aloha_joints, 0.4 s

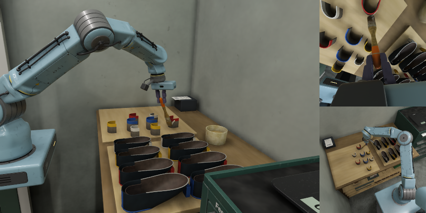R joints 24 50 60 86 -72 76 -24, 645 94 168, 14 0 -99, 74 -67 10, 16. Torso joints 467. Camera 357 -820 416, 29 92 -28, 96 -29 3
[0.416, 0.878, 1.049, 1.504, -1.265, 1.327, -0.425, 0.22, 0.467]

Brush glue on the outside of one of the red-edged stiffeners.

[0.340, 0.837, 1.029, 1.487, -1.217, 1.373, 0.031, 0.00, 0.467]
